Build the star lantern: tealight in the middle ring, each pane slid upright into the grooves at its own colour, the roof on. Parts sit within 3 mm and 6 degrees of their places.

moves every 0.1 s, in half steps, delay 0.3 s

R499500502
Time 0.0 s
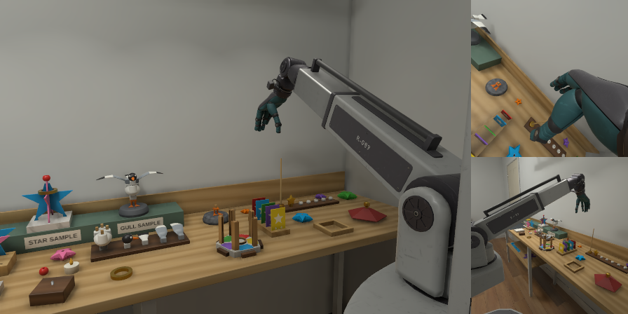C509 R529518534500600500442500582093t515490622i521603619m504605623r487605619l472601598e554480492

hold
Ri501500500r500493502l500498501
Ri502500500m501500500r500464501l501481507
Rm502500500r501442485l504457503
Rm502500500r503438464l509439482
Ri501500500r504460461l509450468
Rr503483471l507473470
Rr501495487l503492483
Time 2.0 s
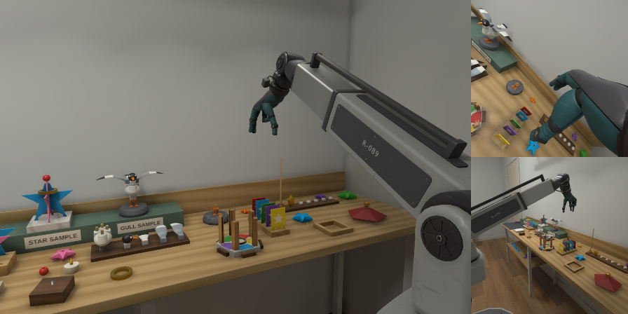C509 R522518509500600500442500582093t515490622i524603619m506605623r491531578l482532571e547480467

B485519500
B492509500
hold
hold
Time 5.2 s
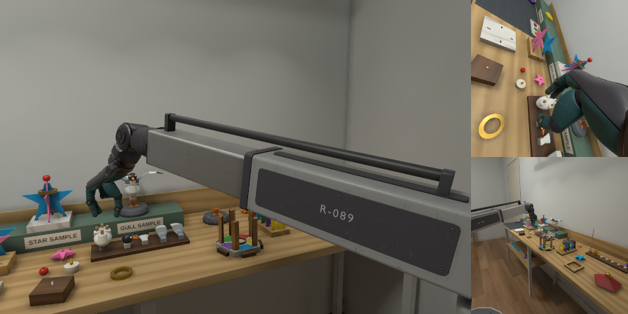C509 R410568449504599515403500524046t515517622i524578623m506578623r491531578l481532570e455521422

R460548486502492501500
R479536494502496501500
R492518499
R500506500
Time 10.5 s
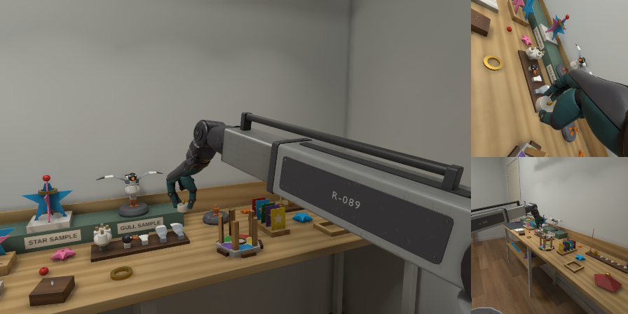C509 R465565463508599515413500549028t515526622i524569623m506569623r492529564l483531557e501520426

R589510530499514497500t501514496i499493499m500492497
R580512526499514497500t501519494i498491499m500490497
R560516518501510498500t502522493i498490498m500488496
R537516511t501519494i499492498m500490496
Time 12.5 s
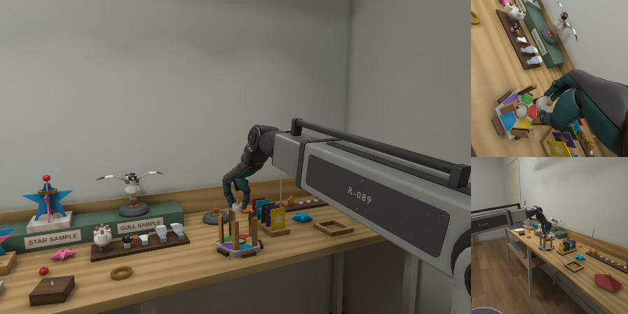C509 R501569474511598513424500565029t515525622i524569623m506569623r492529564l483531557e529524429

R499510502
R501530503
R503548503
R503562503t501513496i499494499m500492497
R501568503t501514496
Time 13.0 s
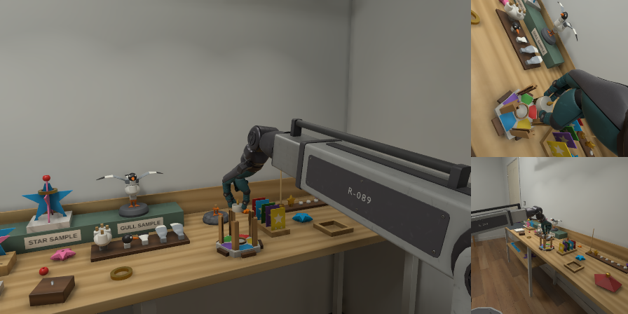C509 R500571474511598513424500565029t515525622i524569623m506569623r492529564l483531557e529526430

R501566503t501515496
R500556500t502517495i499492499m500491497
R500542500t502519494i498491498m500489496
R500530500t502517495i499492499m500490497
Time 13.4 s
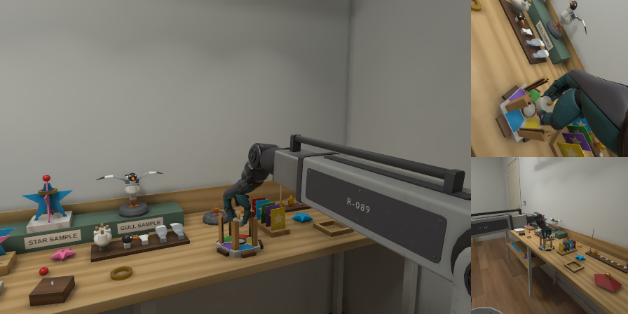C509 R501583474511598513424500565029t515525622i524569623m506569623r492529564l483531557e529535430

R500522500t501514497i499494499m500492498
R499514502t501514496
Rt501513497
Rt501512497i499495499m500493498
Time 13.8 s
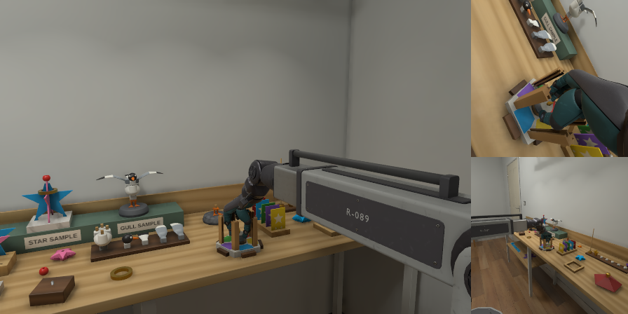C509 R501593474511598513424500565028t515526622i524569623m506568623r492529564l483531557e529543430

hold
Rt501513496i499494499m500492497
Rt501507499i500497500m500496499r500500499
Rt500500501i500499500m499500500r500500501l500500501
R500500500t500499500i500501500m500501500r499500500l499500500
Rm500501500r500500499l500500499
Rt500500499i500501500m500501500r500500499l501500500
Rt500499500i500502500m500501500l501500500
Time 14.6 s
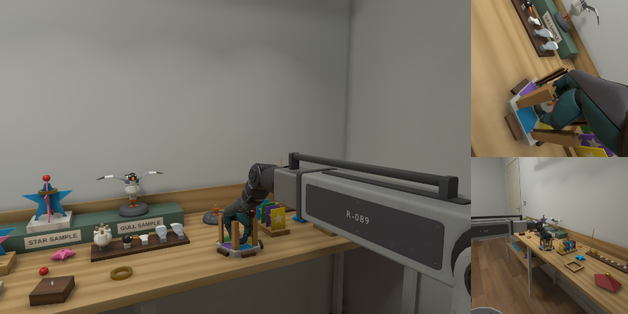C509 R501594474511598513424500565030t515524623i524569623m506569623r493529565l483531557e529545430

Rt500496500i500504500m500505500
R501500503i500504500m500504500
R501484503t500498500r500500503l500500502
R499462502t500503499i500496499m500498499r499503514l499501512
R499446502t500507499i500492499m500494499l499502514
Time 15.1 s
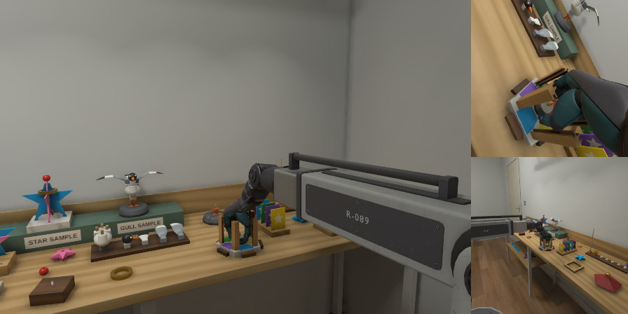C509 R501594474511598513424500565038t515521623i524573623m506574623r493529564l483530556e529544430

R499438502i500493500
R501436503t500505500i500497500m500495500r499501503
R501438503t500504500i500497500m500496500
R510448508500504500500t500503500i500496500m500496500
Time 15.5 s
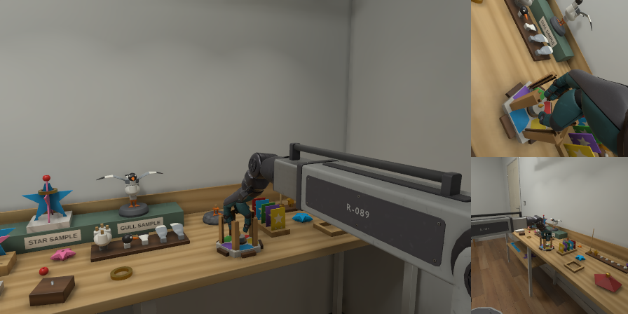C509 R501586474511598513424500565031t515524622i524569623m506571623r492531577l482531568e529539430

R525458519503510499500t500504500m500496500
R546470536504520495500t500501500i499500500m501500500
R568478551507528492500t501508498i499497499m500496499r500499498l501500499
R579488560509532489500t500501500i500499500m500499500r500500499l500500501
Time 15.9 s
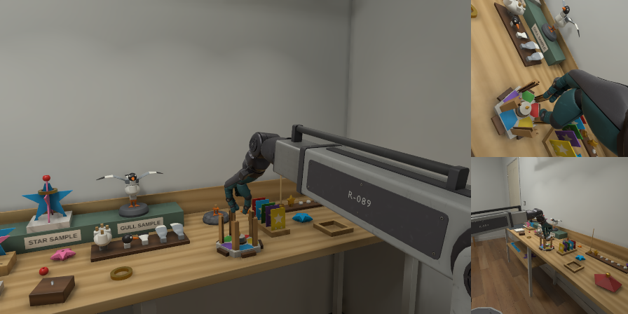C509 R504572476512598514426500567021t515529622i524564623m506565623r491532578l482532570e530526430

R582498564509534489500t500503499i500498500
R580510563509534489500t501509497i499495499m500496498r500499496l501500498
R576520557507532488500t500499501i500501500m500500501r501500500l501500501
R556526542504522491500r500500501
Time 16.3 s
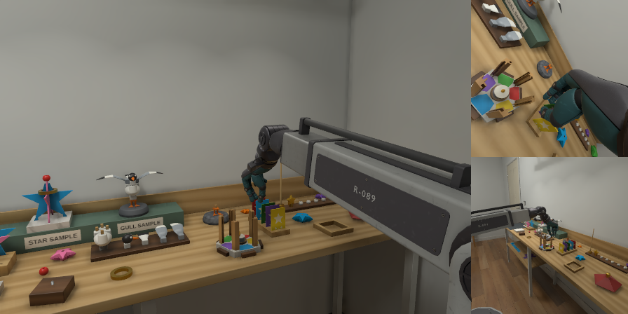C509 R518569486521597515441500581015t516533621i524563623m506563622r491531578l482532570e535524435

R533530526503514493500i501503501m500502501r500500501
R514522512m500501500
hold
Rl500501500
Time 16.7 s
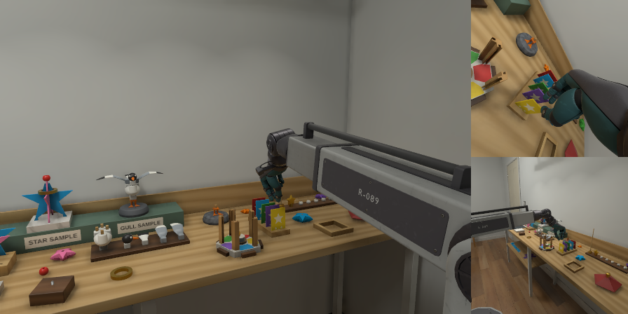C509 R532573497530594514458500591014t515533622i524563623m506563623r492531578l482532570e540527442

R499502502
hold
hold
R501520503
R500540504t500502500i500497500m500498500
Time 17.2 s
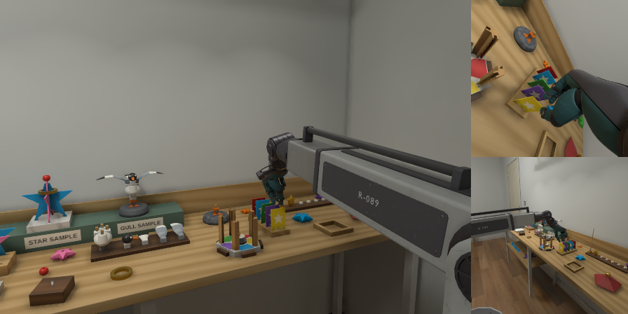C509 R534575498531594514459500591016t515532622i524563623m506563623r491531578l482532570e540529443

R500542504t500506500i500494499m500495500
R499534502
R500520500t500505500i500495499m500495500
Rt500505500i500495499m500495500
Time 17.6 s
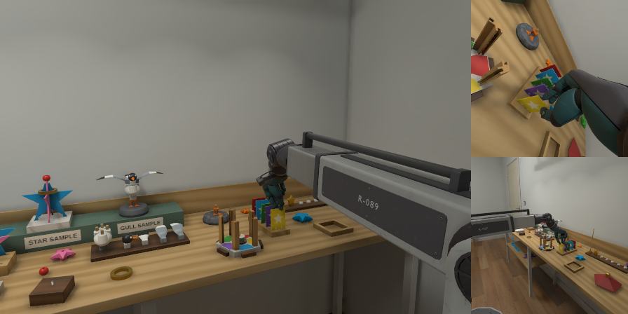C509 R534580499532594514459500591014t515533622i524561623m506562623r491531578l482532570e540533444

Rt500504500i500495499m500495500
Rt500505500m500495500
Rt500504498i499498499m500499499
Rt501510496i498496499m500497498r500499497l501499498
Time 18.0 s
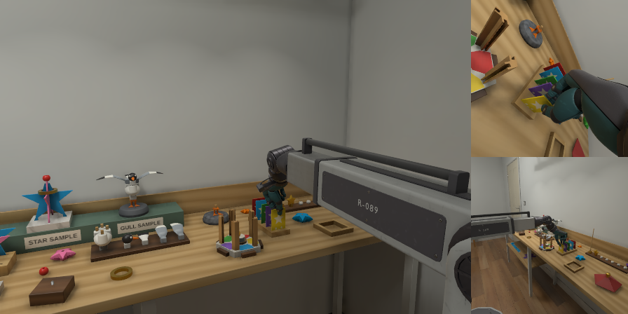C509 R534584498531594514459500591001t515539623i524555621m506555623r491531578l482532570e540537443

R499502502t501515493i498494498m499494496r500499496l501499496
Rt502515493i498493498r500499496l502499496
R499496502t502515493i499492497m499493496r500499496l502500496
R500476500m500493497r500499496l502500496
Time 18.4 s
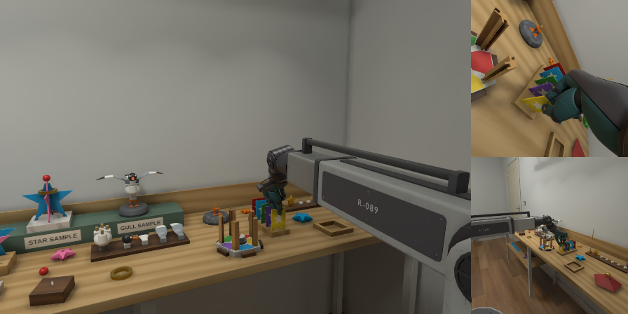C509 R534584498531594514459500591000t515540622i524554621m507555623r491531577l482532569e540537443

R500454500r500499496l501499496
R498434499r500499496l501499496
R496426498500494500500m499493497r500499496l500499496
R490428492500484500500
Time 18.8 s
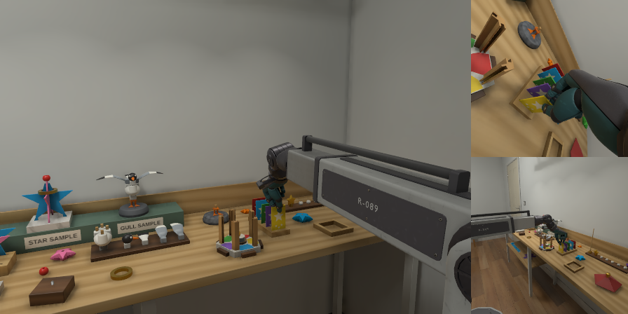C509 R534579498531594514459500591000t515541622i525553621m507554622r492530572l484531563e540533443

R486436486500476500500r500499496l500500498
R482446480500468500500r500500496l500501498
R479460478498464499500
R479470476497462501500
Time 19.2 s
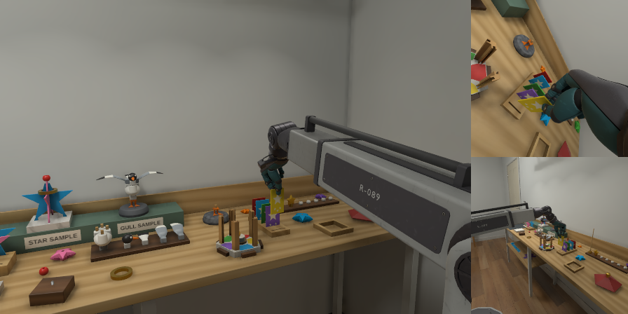C509 R532565497530594517452500588000t515540622i525553621m507554623r492529569l483530559e540523443

R479476476499462502500r500500497
R479482478500464500500
R479486478500464500500
R479490476499462502500
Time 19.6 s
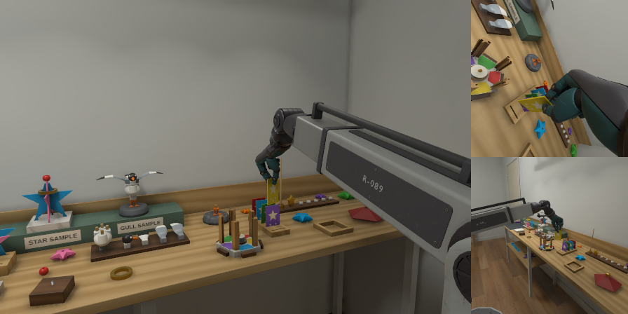C509 R527555491524594525428500569000t515540622i525553621m507554623r492529566l483531557e544514439

R481492477497464501500
R480494479498464499500
R479498478498464499500
R479500478499462502500
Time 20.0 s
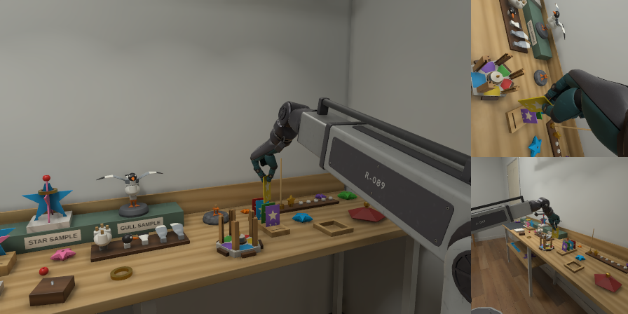C509 R522553486516594530411500546000t515540622i525553621m507554623r492528565l483531557e546511438

R479500478499462502500
R480504479498464499500
R480506479498464499500
R482510480499466502500
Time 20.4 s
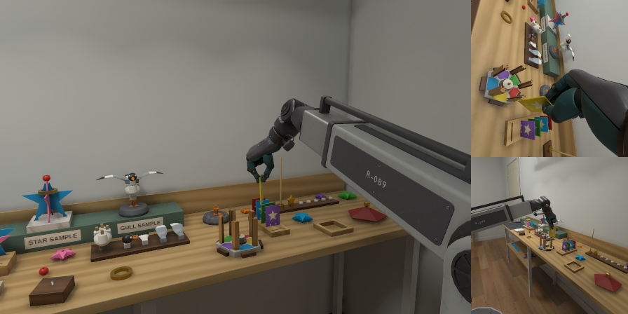C509 R518552482508594534403500523000t515540622i525553621m507554623r492528565l483531557e547511438

R483512482499470502500
R487514488498478499500
R492514493498486499500
R495510496500492500500
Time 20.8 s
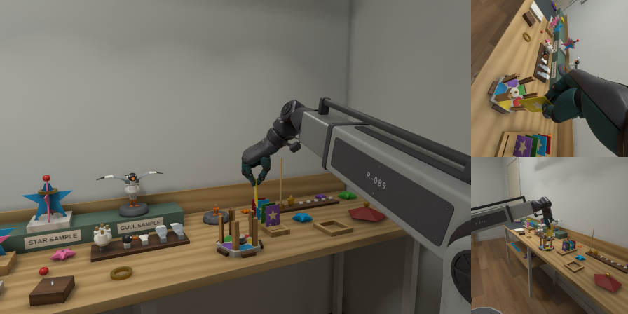C509 R513554477499594535400501496000t515540622i525553621m507554623r492528565l483531557e547512440

hold
R499500502
hold
Rt503515494m499492496r500501498
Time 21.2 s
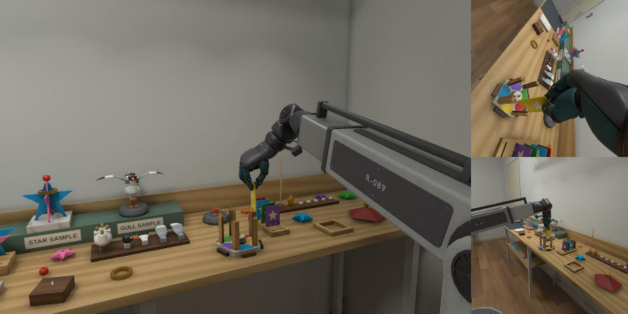C509 R512556475496594534401501486000t515540622i525553621m507554623r492528565l483531557e547514442

hold
hold
R502506501499506502500
R504512502500510504500
R504514502502512505500
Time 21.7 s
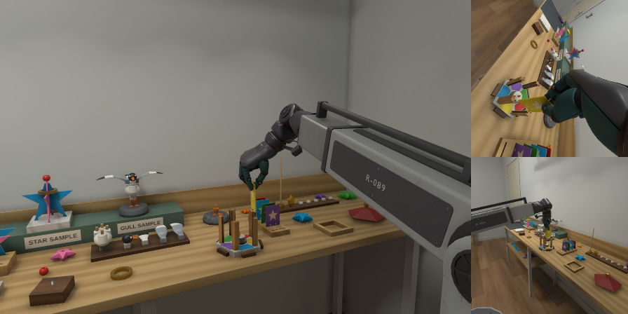C509 R512556475496594534401501487000t516540622i525553621m507554622r492529564l483531557e547514442

R504512502502512505500
R501510503
R499510502500502500500
R499512502
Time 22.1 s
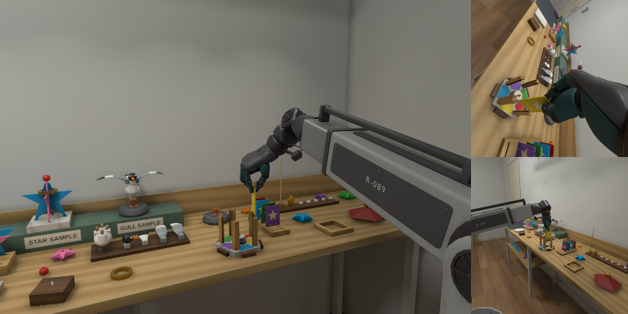C509 R512558475496594535400498494000t516540622i525553621m507554622r492529564l483531557e548516440

R500512500
hold
R499502502
hold
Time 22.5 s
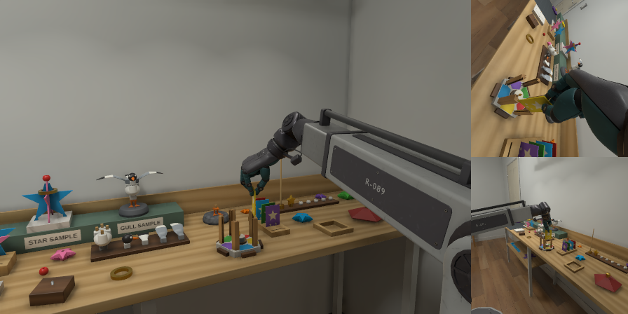C509 R513561475496593535400497496000t516540622i525553621m507554622r492529564l483531557e548519438

hold
R500520500
R500542500
R499556502
R499562502
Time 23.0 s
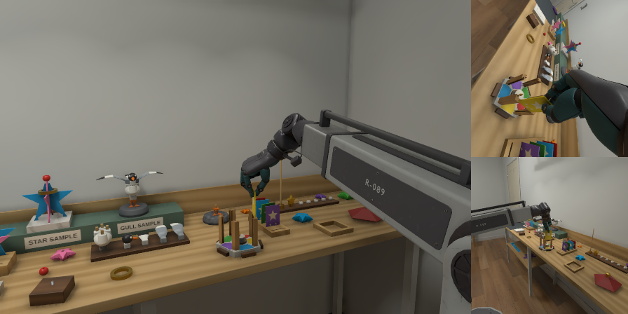C509 R512562475496593535400497496000t516540622i525553621m507554622r492529564l483531557e548519438

R499558502
R500550500t502512495i498495498m499494497
R500536500t501504498i499498499m500498499r500500499
R499522502t500499500i500501500m500501500r500500499
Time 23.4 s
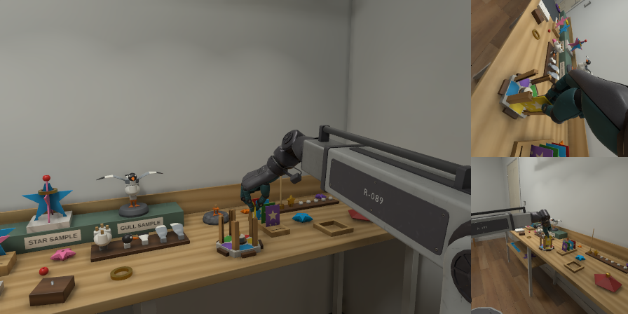C509 R512576475496593535400497496000t516540622i525553621m507554622r492529564l483531557e548531438

Rr499500500
Rt500499500m500501500r499500500
Ri500501501m500501500r500500499
Rt500497500i500503501m500503500r500500499
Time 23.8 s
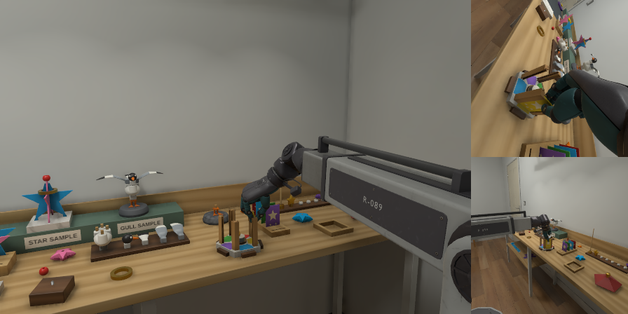C509 R512581475496593535400497496001t516539622i525554621m507555623r492529564l483531557e548536438

Rt500493500i500508502m500507500r500500503l500500504
Ri499508502r499501506
Rt500496500l500500509
R502494501i499502500l500499507
R502476501r500501503l500501508
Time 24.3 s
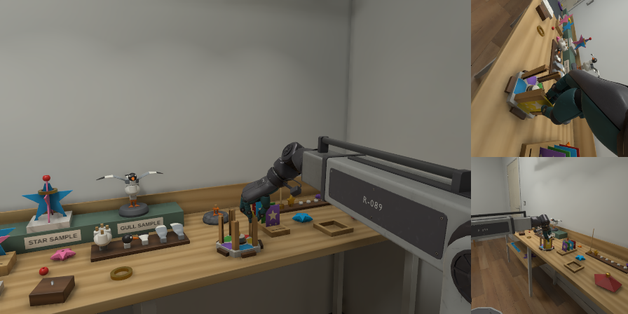C509 R512581475496593535400497496008t515536622i525558622m507558623r492529565l483531557e548536438

R499464502r500501503
R500466504498502499500r500501503l500502505
R503470510498508499500r500501503l500501502
R508476518496516500500l500501502
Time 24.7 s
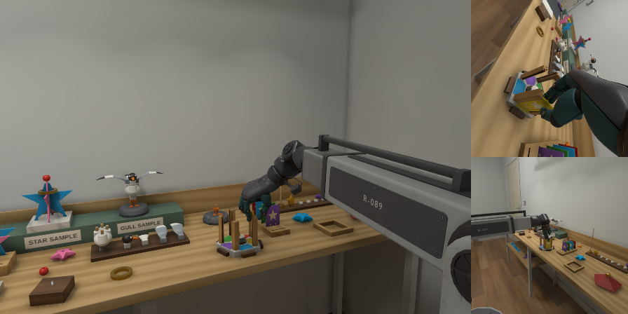C509 R513579475496593535400497496016t515532622i524563623m507563623r491530572l482530565e548534438

R511480526491524501500r500500502l501501502
R513484531491530501500
R515490532491534501500
R517492533489536500500
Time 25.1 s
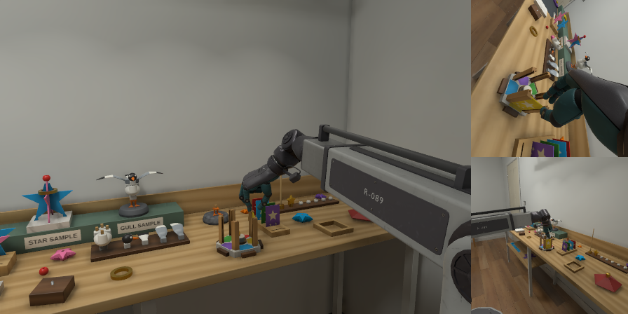C509 R514571478499594533400497505016t515531622i524563623m507563623r492532577l481532569e548527440

R516492535491534501500
R516494535490534503500
R517498533490534503500
R517500533492534503500
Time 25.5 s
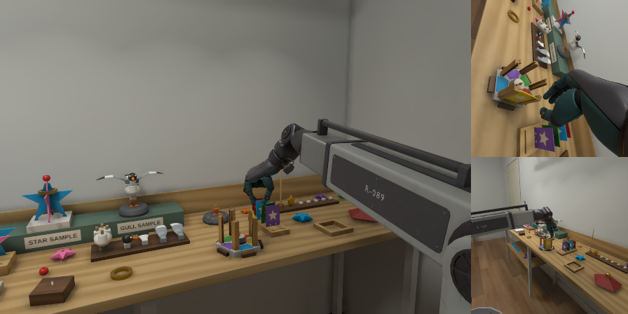C509 R517569484505597526404498527017t515531622i524563623m507563623r492532578l482532570e548525443

R516500535491536505500
R516500535491536505500
R517502533493534506500
R517504533493534506500
